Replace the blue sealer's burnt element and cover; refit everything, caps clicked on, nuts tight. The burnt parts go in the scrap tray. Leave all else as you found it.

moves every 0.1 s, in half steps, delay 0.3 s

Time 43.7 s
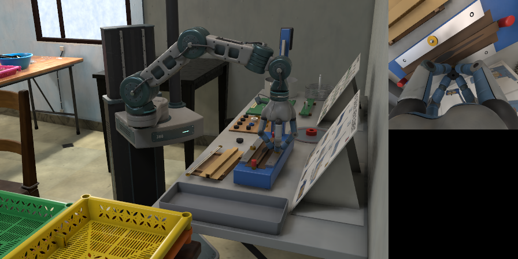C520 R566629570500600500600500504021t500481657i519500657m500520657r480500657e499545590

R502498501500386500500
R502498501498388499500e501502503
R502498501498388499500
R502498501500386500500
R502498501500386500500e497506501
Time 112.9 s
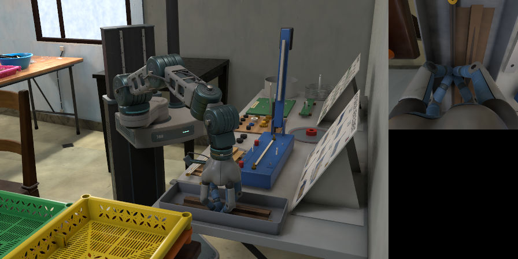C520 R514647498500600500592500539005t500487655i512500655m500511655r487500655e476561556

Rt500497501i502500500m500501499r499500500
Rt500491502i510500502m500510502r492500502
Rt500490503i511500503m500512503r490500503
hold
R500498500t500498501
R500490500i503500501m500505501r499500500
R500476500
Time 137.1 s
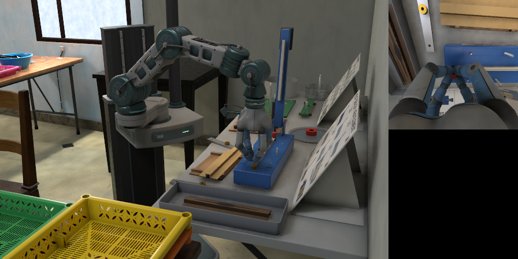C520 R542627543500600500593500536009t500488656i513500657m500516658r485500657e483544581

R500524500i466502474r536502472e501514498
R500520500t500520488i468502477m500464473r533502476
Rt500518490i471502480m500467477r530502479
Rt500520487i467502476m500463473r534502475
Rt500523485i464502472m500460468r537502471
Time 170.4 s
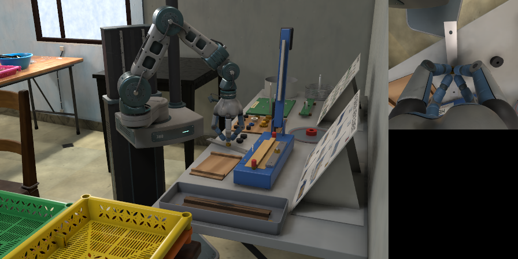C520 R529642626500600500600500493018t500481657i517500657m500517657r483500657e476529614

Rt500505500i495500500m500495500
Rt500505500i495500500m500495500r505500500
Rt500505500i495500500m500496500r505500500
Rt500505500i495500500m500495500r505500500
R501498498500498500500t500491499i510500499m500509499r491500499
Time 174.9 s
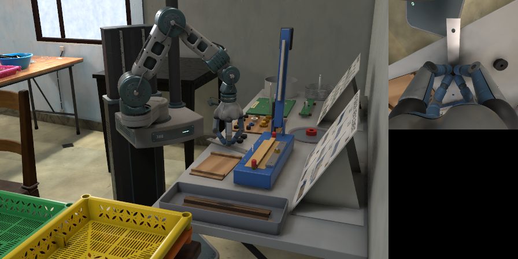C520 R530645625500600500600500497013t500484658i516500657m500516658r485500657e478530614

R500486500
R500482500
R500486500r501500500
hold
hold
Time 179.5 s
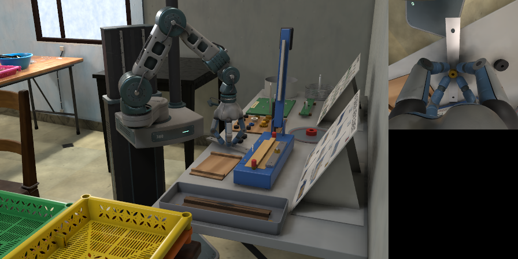C520 R530645625500600500600500497029t500476656i523500656m500524656r476500656e478530614

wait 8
R500484500
R500468500
R502456496500506500500
R503450488500512500500
R510448474500526500500
R514450460500538500500
R519458449499546502500
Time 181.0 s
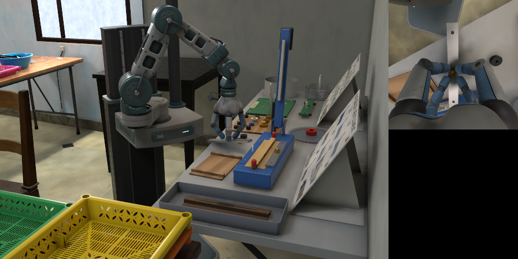C520 R530637624500600500600500493026t500478655i519500655m500523656r476500656e474527612

R522466444500548500500
R523474438500548500500
R522480435500548500500
R524486436500548500500e510512483
R524488436500548500500e513514482
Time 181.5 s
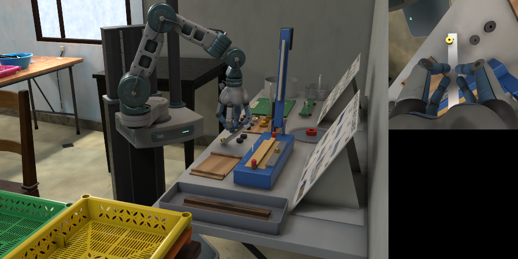C520 R535626611500600500589500454026t500478655i519500654m500524656r476500656e471526608

R523490433498548499500e518512480
R524494434498546499500e521514479
R526496435500546500500
R522496435500544500500
R520500443498534499500
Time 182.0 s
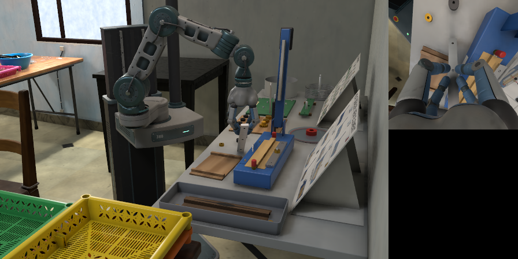C520 R541623593500600500561500420026t500478655i519500654m500524656r476500656e476529602

R518502453498524499500
R514508467498514499500
R508512479t500502500i498500500m500495499r507500498
R502510492
Rt500500502i502500503m500502503r498500503
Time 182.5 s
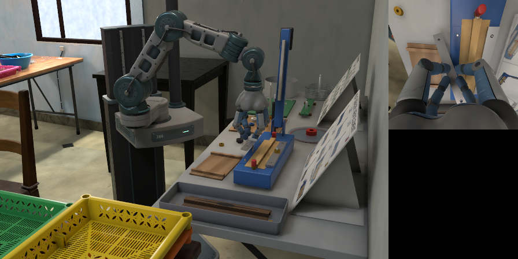C520 R546624579500600500536500407022t500478655i519500654m500519654r480500655e481533597

R500500500t500500502i502500503m500502503r498500503
Rt500501502i500500503m500501503r499500503
Rt500504501i497500501m500498501r503500501
Rt500505500i496500500m500496500r504500500
Rt500506500i495500500m500495500r505500500
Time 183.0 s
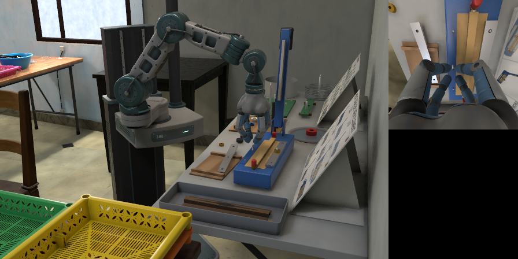C520 R547625578500600500535500406021t500480657i519500657m500519657r481500657e482533596

Rt500506500i495500500m500495500r505500500 B500500500
Rt500505500i495500500m500495500r505500500
Rt500506500i495500500m500495500r505500500
Rt500498500i504500500m500504500r496500500
Rt500481500i517500499m500516499r483500499
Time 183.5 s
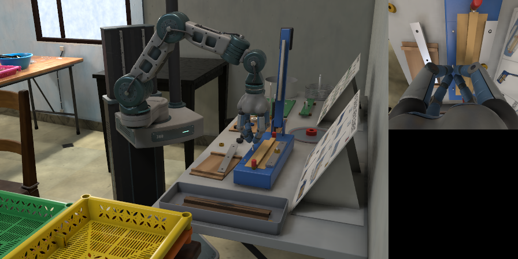C520 R547625579500600500536500407007t500488658i513500658m500513657r487500658e482533596

Rt500478499i522500499m500522499r478500499
Rt500482499
Rm500510500
hold
hold
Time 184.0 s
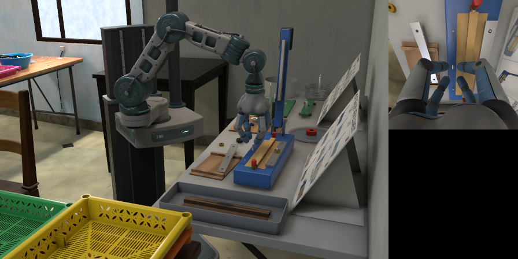C520 R547625578500600500535500407044t500468658i531500657m500531657r469500657e482533596

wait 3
R497500501
R485500504
R467500509501498498500
R440506518504492497500
R420516524506488496500
R419536526506488496500
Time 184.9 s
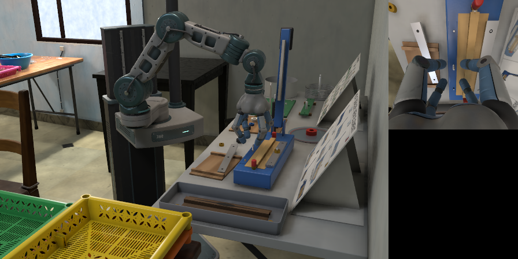C520 R545625579500600500536500407050t500466657i535500657m500535657r465500657e479532597

R433554521506488496500
R458556514505490498500
R480546506
R493526501
hold
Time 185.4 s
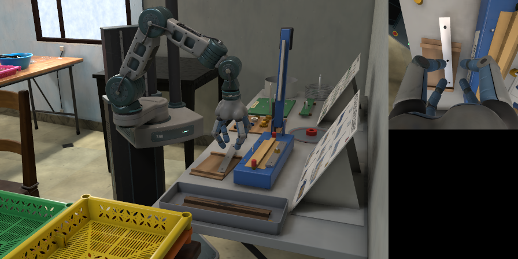C520 R526634585503600504545502411050t500466657i535500657m500535657r465500657e467529599

R500500500
hold
R502502501
R502514501
R502526501
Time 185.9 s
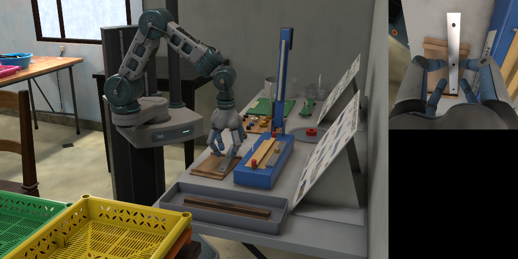C520 R525639585503600505546503411050t500466657i535500657m500535657r465500657e468530599

R502534501
R499532502
R499520502
R500508500
hold
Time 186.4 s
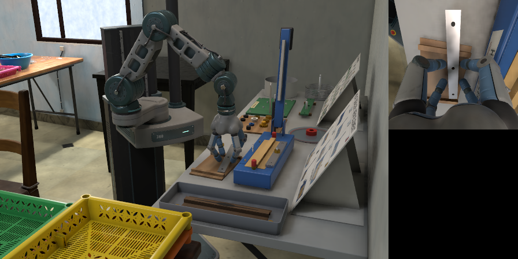C520 R525645585503600505546503411050t500466657i535500657m500535657r465500657e471532598

hold
Rt500505500i495500500m500496500r504500500
hold
Rt500505500i495500500m500496500
Rt500505500i495500500m500495500r504500500
Rt500499500i501500500
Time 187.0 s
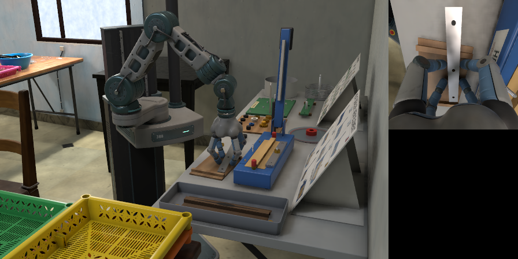C520 R525646585503600505546503411044t500469657i532500657m500532657r468500657e472533598

Rt500499500i501500500m500501500r504500501
Rt500504498i494500498m500495498r503500499
Rt500511496i484500494m500486494r512500495
Rt500516494i477500490m500478491r520500491
Rt500516494i476500490m500477490r522500490
Ri477500490
Rt500514494m500479490
hold
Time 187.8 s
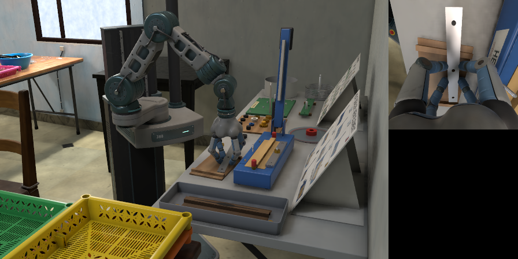C520 R525646585503600505546503411036t500473657i528500657m500528657r472500657e472533598

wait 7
R500482500
R502462501
R505444498500502500500
R511432494499504502500
R528428487496506503500
R544432481496508505500
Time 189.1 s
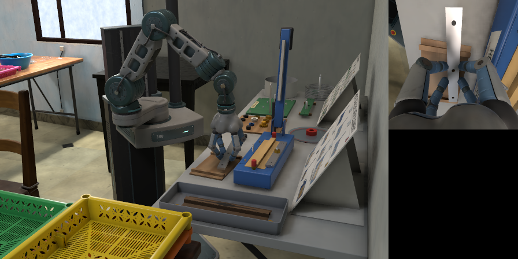C520 R526639585503600505545503411036t500473657i528500657m500528657r472500657e469530599

R562450472496510505500
R569470466496508503500m499479491e552520483
R565488471496506503500m499479491e552526483
R550502477497506501500i477500489m499479490r520500491
R530516488497504501500m499479490
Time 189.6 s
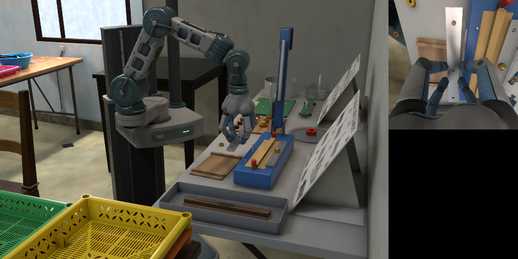C520 R538624579501600502539501408036t500473657i528500657m500528657r472500657e474530597

R514522493m498479490
R504514497m498479490
Rm498479490
Rm498479490
R499500502m498479490
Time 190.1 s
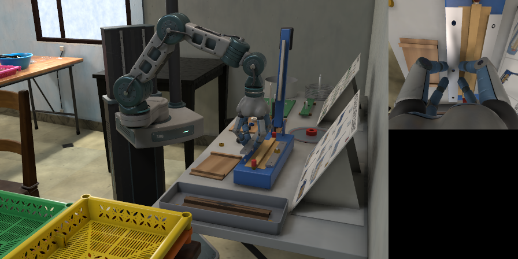C520 R546627576499600500536501407036t500473657i528500657m500528657r472500657e482534595

Rm498479490
Rm498479490
R500504500m498479490
R500512500m498479490
R500522500m498479490
R500526500m498479490
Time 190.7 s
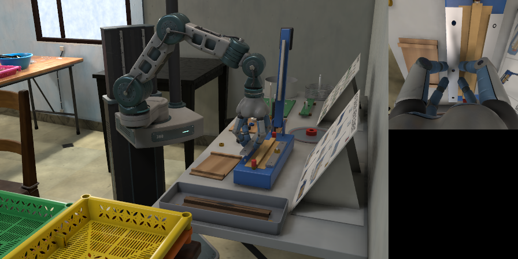C520 R546628576500600500536500407036t500473657i528500657m500528657r472500657e482534595

R500524500m498479490
R500514500m498479490
Rm498479490
Rm498479490
Rm497479490
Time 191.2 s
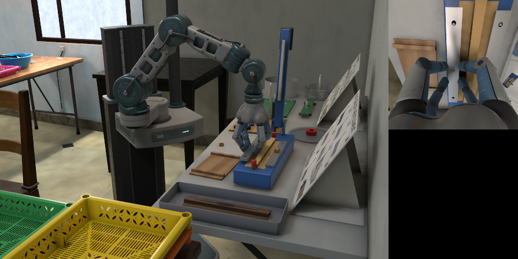C520 R546633576499600500536500407036t500473657i528500657m500528657r472500657e484536594

Rt500511495i483500492m498484493r515500493
Rt500504499i494500498m499495498r505500498
Rt500499500i501500500m500501500r499500500
Rt500497500i503500500m500503500r497500500
hold
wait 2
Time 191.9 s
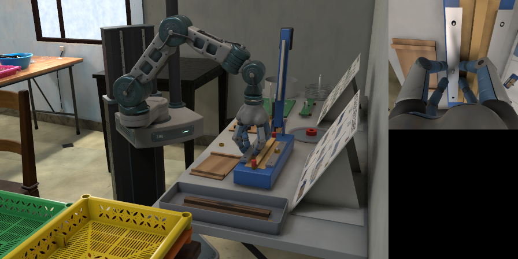C520 R546633576500600500536500407041t500471657i530500657m500530657r470500657e484536594

Rr501500500
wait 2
R500492500
R500480500
R500466500t500499500i501500500r499500500
R498458504m500501500
R493458519500496500500t500499500
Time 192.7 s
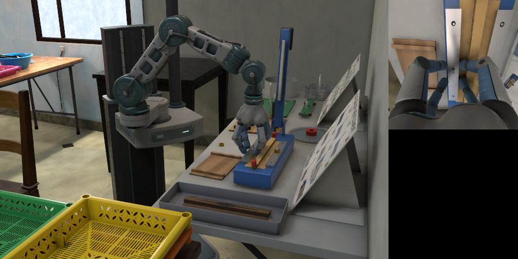C520 R546632576500600500537500407043t500469657i531500657m500531657r470500657e483535595

R483464541500490500500t500499500r499500500
R473476567500478500500
R465488588500468500500
R461498597500460500500
R461502597500458500500
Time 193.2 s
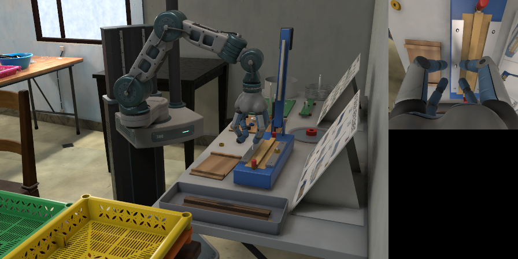C520 R543622582500600500541500409045t500468657i532500657m500532657r468500657e477530599

R461506597501458503500
R460510598501458503500
R461518597502458501500e477496529
R463526593502458501500
R467538584502462501500
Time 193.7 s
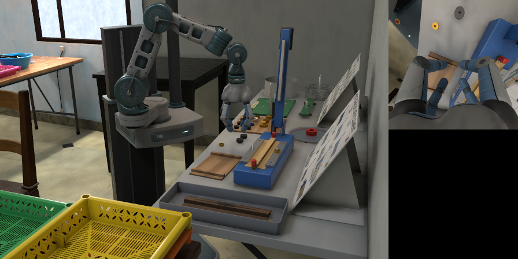C520 R533623608500600499572499430045t500468657i532500657m500532657r468500657e467525608

R475548568502470501500
R483546541502482501500e523502508
R491538518500492500500
R500522504
R499506502
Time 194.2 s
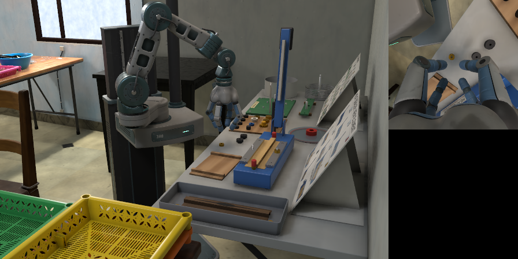C520 R524632629500600500590500457045t500468657i532500657m500532657r468500657e468525614

hold
hold
Rt500499501i501500501m500501501r499500501
Rt500491503i514500504m500509503r485500504
Rt500472506i537500506m500529506r459500505
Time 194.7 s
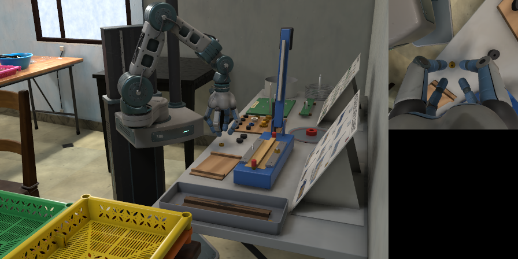C520 R524636631500600500591500459045t500468657i532500657m500532657r468500657e470526614

Rt500457503i566500496m500544503r431500494
Rt500451497i569500485m500551497r426500480
Rt500466495i555500477m500537495r446500476
Rt500479495i531500481r476500486
Rt500479493r488500490
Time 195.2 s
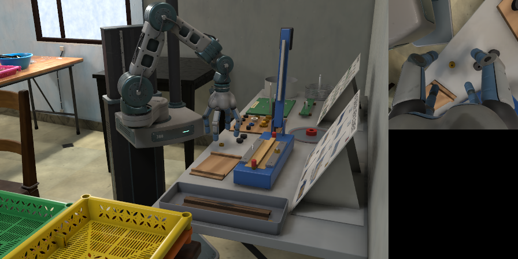C520 R524636630500600500591500459127t500427662i591500659m500572662r405500657e470526614

Rt500477492i507500494r495500496
Rt500486493i504500496m500495499r495500496
R488502503t500497495m500489500
R486502502t500499495m500489499
Rt500503497m500489499
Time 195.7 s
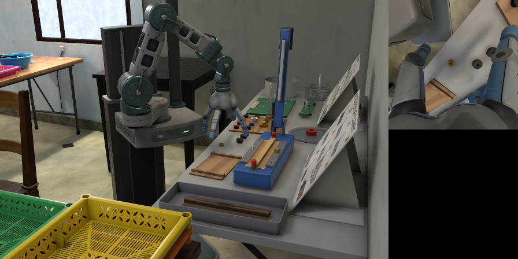C520 R525636630501600499591498459152t500421662i623500639m500592658r377500639e470526614

R495500502t500506498m500489499
Rt500508499m500488500
Rt500510499m500487500
R497500501500500500500t500511499m500487500
Rt500512500m500488500
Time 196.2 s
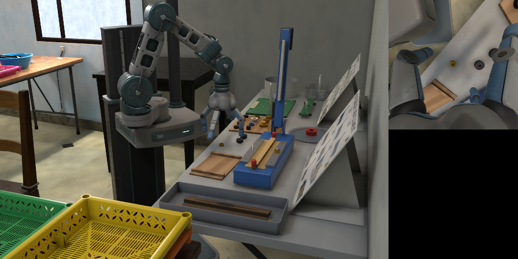C520 R524636629500600500591500459123t500431658i624500638m500574657r375500638e469526614

Rt500512500m500488500
Rt500512500m500488500
Rt500512492m500488500
Rt500512482m500488495
Rt500513472m500488486
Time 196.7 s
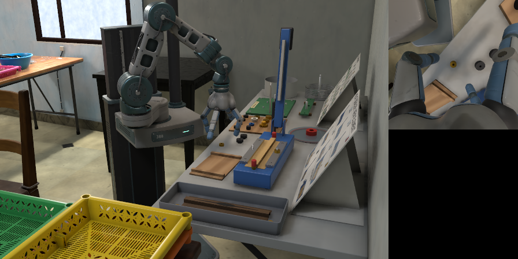C520 R523636630500600500591500459087t500450657i624500638m500555657r375500638e469525614

Rt500511478m500488478
Rt500511488m500488475
Rt500509497m500489482
Rt500505499m500490490
Rt500501499m500501499r501500501
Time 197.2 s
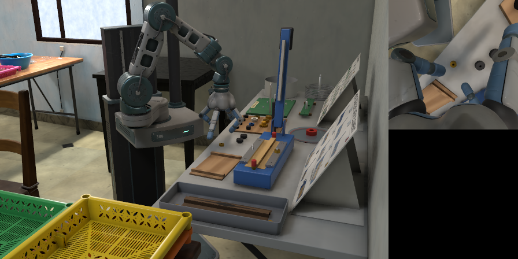C520 R523636630500600500591500459048t500470628i624500638m500536637r375500638e469525614

Rt500504498i498500502m500496496r503500502
Rt500501499i500500499m500498498r501500500
Rt500503499i498500502m500493496r503500502
Rt500503497i495500504m500491495r505500504
Rt500504497i493500506m500492495
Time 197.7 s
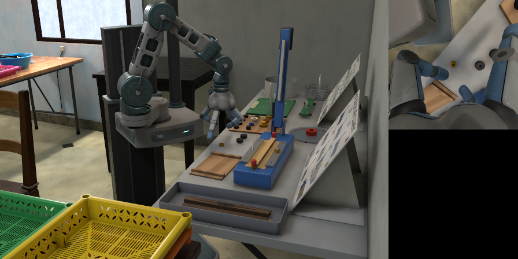C520 R523636630500600500591500459032t500477626i623500639m500528627r378500639e469525614

Rt500498502i502500498m500501503r498500499
hold
Rr495500496
hold
Rt500499500i501500499
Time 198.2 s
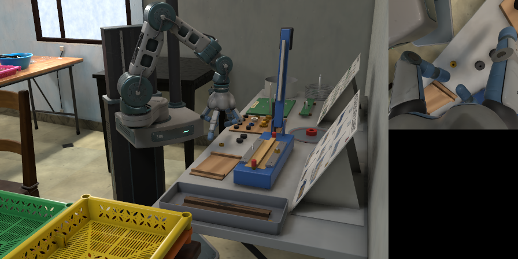C520 R523636630500600500591500459027t500477627i622500640m500523626r378500640e469525614

Rt500505503i503500497m500497501r497500497
Rt500505503
Rt500505503m500497501r497500497
Rt500505503m500497501r497500497
Rt500505503m500497502r497500497
Rt500505502m500497501r497500497
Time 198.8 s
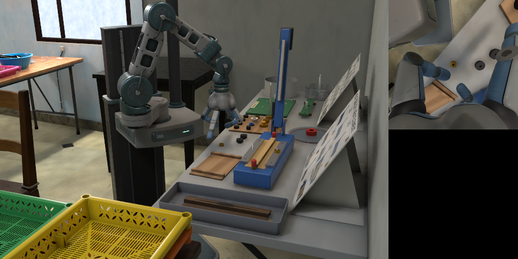C520 R523636630500600500591500459022t500481630i626500636m500522628r374500636e469525614

Rt500505502m500497501
Rt500505502m500497501
Rt500505502m500497501r499500499
Rt500505502m500497501
Rt500504502m500497501
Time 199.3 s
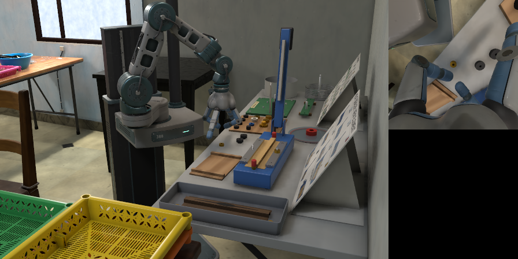C520 R523636630500600500591500459011t500488635i626500636m500518630r371500633e469525614

Rt500501503m500497501
Rt500499505m500497501
Rt500498505m500497501
Rt500497505m500497501
Rt500496505m500497501
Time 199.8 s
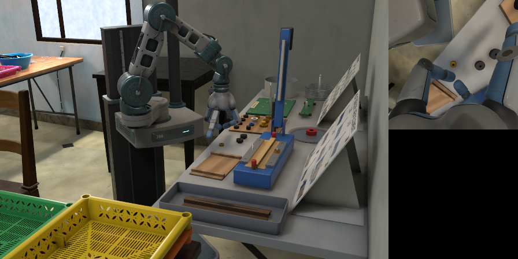C520 R523636630500600500591500459002t500492639i626500636m500513632r370500632e469525614

Rt500496505m500497501
Rt500496505m500497501
Rt500496505m500496501
Rt500496505
Rt500495504m500496500
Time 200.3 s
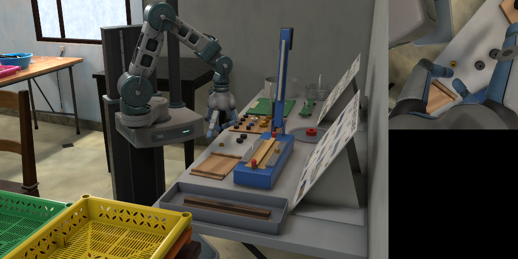C520 R523636630500600500591500459004t500487648i626500636m500509633r370500632e469525614

Rt500495504m500498501
Rt500495504m500499502
R500500500500498500500t500495504
R500510500500482500500m500501503
R500522500500462500500
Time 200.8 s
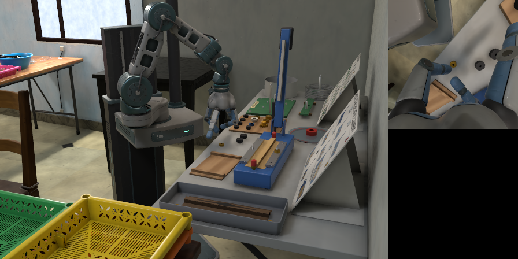C520 R523636630500600500591500459007t500479655i626500636m500505635r370500632e469525614

R500528500500450500500m500502503
R500526500500448500500m500502503
R500518500500464500500m500502503
R500508500m500502503
Rm500502503
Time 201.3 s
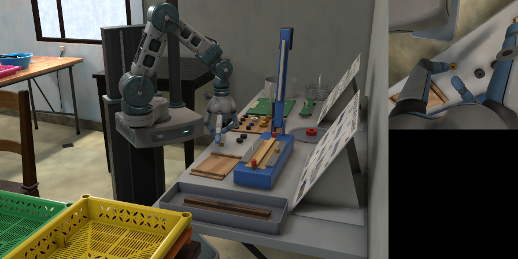C520 R523641630500600500600500491012t500476657i626500636m500507639r370500632e473526614

hold
Rm500496500
Rm500502502
Rm500503503
hold
Rm500503503
hold
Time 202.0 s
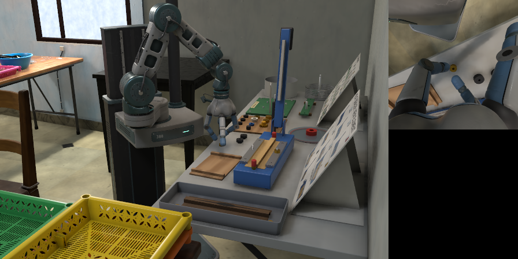C520 R523642630500600500600500497013t500476657i626500636m500508643r370500632e474527614

Rm500502502
Rm500502502
Rm500502502
Rm500502502
Rm500502502
Rm500502502
Rm500502502
Rm500502502
Rm500502502
Rm500502502
Rm500502502
Rm500502502
Rm500502502
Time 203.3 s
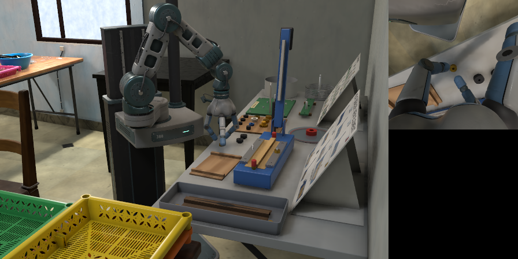C520 R523642630500600500600500497024t500476657i626500636m500518653r370500632e474527614

Rm500502502
Rm500502502
Rm500502502
Rm500503502
Rm500503502
R500506500m500503502
R500518500
R500526500
R500528500
R500520500
hold
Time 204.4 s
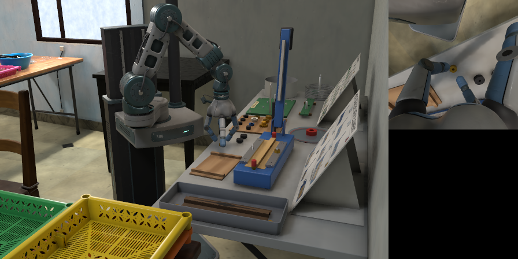C520 R523645630500600500600500497029t500476657i626500636m500524657r370500632e476528615

hold
Rt500505501m500496500
hold
hold
hold
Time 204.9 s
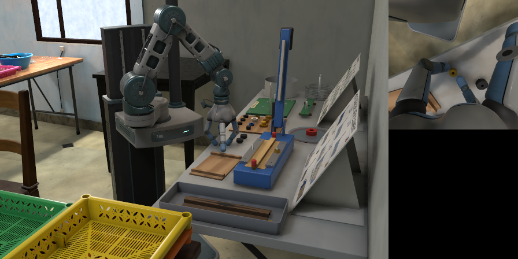C520 R523648630500600500600500497028t500477657i626500636m500524657r370500632e478528615

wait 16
R502500501
hold
R500500500t500501500
hold
Rt500502500
Rt500503499m500496500
Rt500507499m500494499
